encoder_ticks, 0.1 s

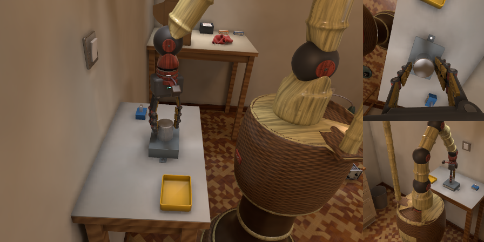R joints 1 4 35 109 0 32 72, 479 -9 93, 0 0 -100, 96 29 0, 65. Torso joints 256. Camera 526 682 566, -12 -83 -55, -99 10 6
2062,2090,2447,3284,2046,2415,2868,65,256

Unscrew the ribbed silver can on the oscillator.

2062,2090,2447,3284,2045,2416,2866,25,256
